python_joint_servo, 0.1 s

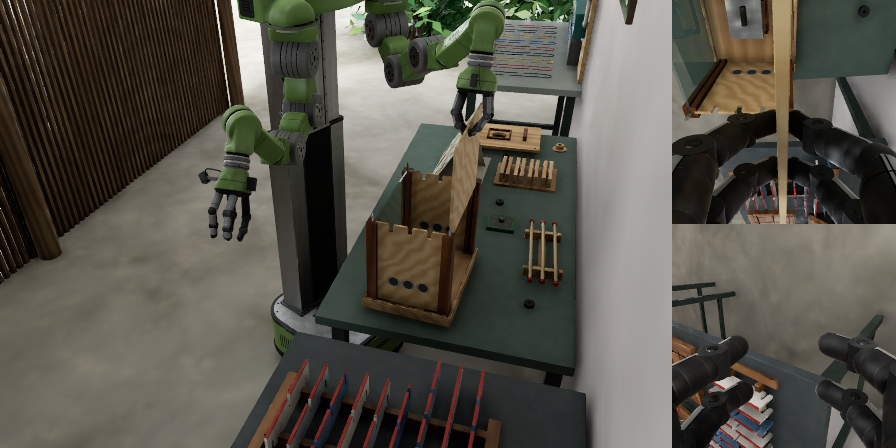R joints 62 -11 71 71 140 119 -40, 330 -666 353, 27 -51 -82, -39 72 -57, 46, tips 18 -31 147, 18 31 147, -18 31 147, -18 -31 147. L joints -25 54 54 17 134 147 -8, 606 -116 497, 9 -29 -95, 94 33 -1, 0, tips 18 7 146, 18 -8 146, -18 -7 146, -18 7 146. Torso joints 737. Base. Camera 1314 -1287 1085, -60 59 -54, 72 69 -4
right.servo_j([1.082, -0.189, 1.238, 1.247, 2.437, 2.076, -0.706])
right.gripper.move(0.046)
right.move_thumb(0.018, -0.031, 0.147)
right.move_index(0.018, 0.031, 0.147)
right.move_middle(-0.018, 0.031, 0.147)
right.move_ring(-0.018, -0.031, 0.147)
left.servo_j([-0.444, 0.945, 0.945, 0.300, 2.343, 2.574, -0.142])
left.gripper.move(0.000)
left.move_thumb(0.018, 0.007, 0.146)
left.move_index(0.018, -0.008, 0.146)
left.move_middle(-0.018, -0.007, 0.146)
left.move_ring(-0.018, 0.007, 0.146)
torso.move(0.737)
base.move(0.000, 0.000, 0.000)

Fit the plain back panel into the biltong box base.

right.servo_j([1.082, -0.190, 1.239, 1.248, 2.436, 2.077, -0.706])
left.servo_j([-0.434, 0.900, 0.970, 0.329, 2.358, 2.576, -0.136])
left.move_thumb(0.018, -0.022, 0.127)
left.move_index(0.018, 0.034, 0.113)
left.move_middle(-0.018, 0.035, 0.114)
left.move_ring(-0.018, -0.033, 0.114)
